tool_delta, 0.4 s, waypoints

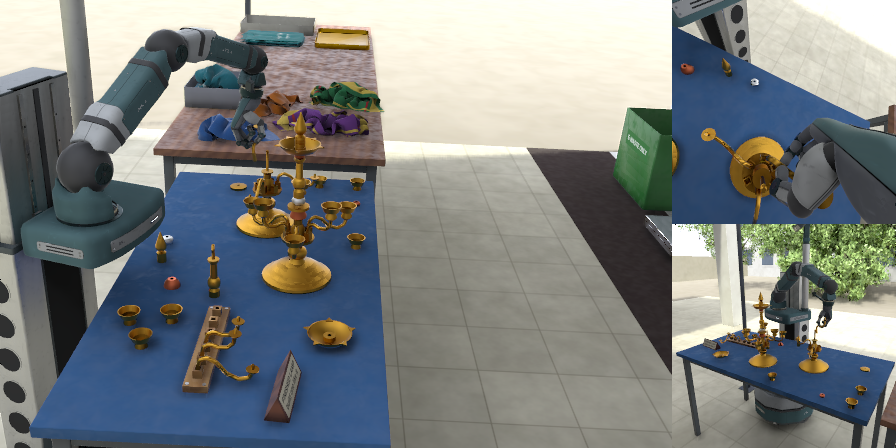R -191 693 1979, 52 81 -28, -79 58 20, 0, tips 18 37 106, 19 54 108, 6 45 63. Base. Camera 931, 2 42 91, 100 -4 0

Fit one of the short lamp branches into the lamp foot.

R449501547500497499501t502514492i503486490m500500500 B500500500
